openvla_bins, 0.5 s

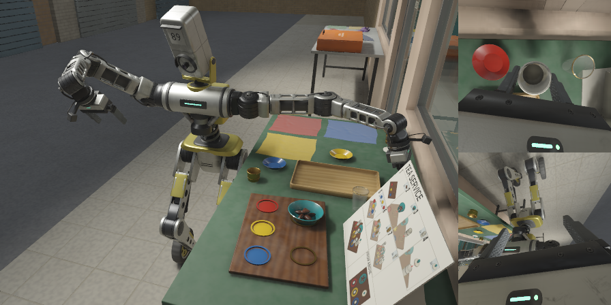R -433 -119 1311, 34 50 80, -91 -5 41, 110. L 617 96 1250, 32 91 25, -51 39 -77, 58. Base. Camera 755, 0 -89 -45

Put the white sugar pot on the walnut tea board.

128 128 128 128 128 128 255 75 90 125 129 137 132 126 128 128 128
